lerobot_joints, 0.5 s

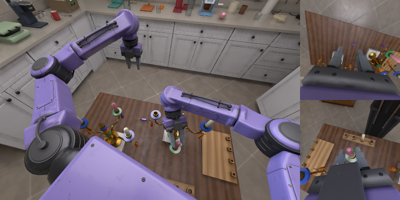R joints 88 2 78 89 -6 -142 -78, 302 -4 280, -50 -48 -72, -69 73 -1, 34. L joints 94 63 101 92 -40 -131 -85, 526 358 407, 0 0 -100, 32 -95 0, 42. Torso joints 822. Base. Head 29 54. Camera 114 35 808, 51 28 -81, 48 -88 0
{"right_j1.pos": 87.9, "right_j2.pos": 2.3, "right_j3.pos": 78.1, "right_j4.pos": 89.0, "right_j5.pos": -5.7, "right_j6.pos": -142.3, "right_j7.pos": -78.0, "right_grip.pos": 36, "left_j1.pos": 93.8, "left_j2.pos": 62.8, "left_j3.pos": 100.6, "left_j4.pos": 91.6, "left_j5.pos": -40.4, "left_j6.pos": -130.8, "left_j7.pos": -84.7, "left_grip.pos": 44, "t1.pos": 822.4, "forward.pos": 0.0, "left.pos": 0.0, "turn_left.pos": 0.0, "pan.pos": 28.6, "tilt.pos": 54.3}

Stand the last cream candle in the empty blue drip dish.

{"right_j1.pos": 100.8, "right_j2.pos": 1.6, "right_j3.pos": 77.7, "right_j4.pos": 85.9, "right_j5.pos": 6.3, "right_j6.pos": -137.5, "right_j7.pos": -77.3, "right_grip.pos": 47, "left_j1.pos": 94.5, "left_j2.pos": 62.8, "left_j3.pos": 99.8, "left_j4.pos": 91.7, "left_j5.pos": -40.3, "left_j6.pos": -130.5, "left_j7.pos": -84.7, "left_grip.pos": 44, "t1.pos": 822.0, "forward.pos": 0.0, "left.pos": 0.0, "turn_left.pos": 0.0, "pan.pos": 28.5, "tilt.pos": 54.3}
